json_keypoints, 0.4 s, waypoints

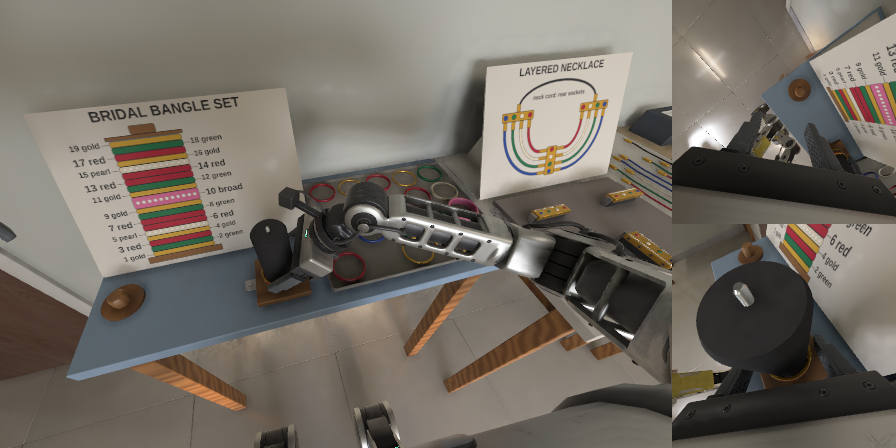R 391 36 48, 14 69 -71, 98 -20 0, 79. L 357 354 227, 0 0 -100, 70 -71 0, 60. Base. Head -11 48. Camera 117 -16 453, 65 -13 -75, -20 -98 0
{"right": {"points": [374.0, -46.9, 133.3, 342.4, 46.2, 48.5, 439.3, 26.6, 48.5]}, "left": {"points": [356.9, 354.0, 347.0, 385.3, 326.0, 227.0, 329.2, 382.6, 227.0]}, "base": [0.0, 0.0, 0.000], "head": [-0.199, 0.842]}

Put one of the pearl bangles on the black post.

{"right": {"points": [374.3, -72.1, 138.6, 342.3, 20.5, 53.4, 439.3, 1.3, 53.6]}, "left": {"points": [357.1, 353.2, 346.8, 385.5, 325.3, 226.8, 329.3, 381.9, 226.8]}}
